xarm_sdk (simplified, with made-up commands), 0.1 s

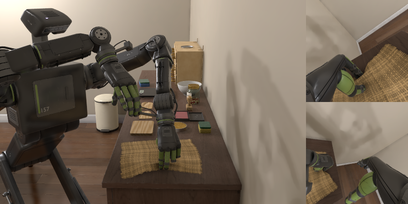R 491 48 1047, 0 0 -100, 100 0 0, 96, tips 15 -12 123, 21 106 124, 4 106 125, -13 107 122, -28 104 102. L 539 166 815, 1 -1 -100, -80 61 -1, 21, tips 15 -12 124, 24 -47 125, 7 -49 125, -10 -40 66, -21 -39 59. Camera 1220 -502 1358, -70 64 -31, 68 74 -1
right.set_servo_cartesian([490.8, 48.2, 1047.3, -179.9, 0.1, 90.0])
right.set_gripper_position(850)
right.move_thumb(14.9, -12.0, 123.1)
right.move_index(21.1, 105.6, 124.2)
right.move_middle(3.9, 106.3, 125.3)
right.move_ring(-12.6, 106.7, 121.6)
right.move_little(-28.2, 104.3, 102.2)
left.set_servo_cartesian([539.2, 165.6, 815.0, -179.3, 0.2, -127.3])
left.set_gripper_position(190)
left.move_thumb(14.6, -11.9, 124.4)
left.move_index(24.2, -47.2, 124.8)
left.move_middle(6.8, -49.4, 125.0)
left.move_ring(-10.3, -40.4, 66.0)
left.move_little(-20.9, -39.3, 59.5)

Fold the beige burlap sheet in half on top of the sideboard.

right.set_servo_cartesian([491.1, 48.2, 1047.2, -179.9, 0.1, 90.0])
left.set_servo_cartesian([538.6, 166.2, 812.8, -179.4, 0.1, -127.3])
left.set_gripper_position(76)
left.move_thumb(15.6, -25.9, 123.4)
left.move_index(22.2, -43.2, 123.8)
left.move_middle(5.8, -47.4, 124.0)
left.move_ring(-10.4, -40.5, 65.8)
left.move_little(-20.9, -39.3, 58.5)
